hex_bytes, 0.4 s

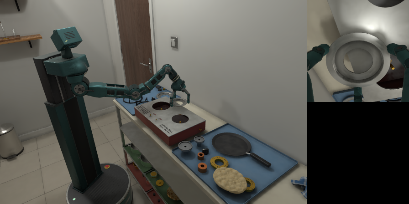R 129 664 1283, 0 100 -1, -97 0 25, 122, tips 0 -69 153, 61 35 153, -59 34 153. Base. Camera 789, -3 46 89, 100 7 0

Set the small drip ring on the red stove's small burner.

C716BF812800807A644728008008008007F38007F38007FA800800800
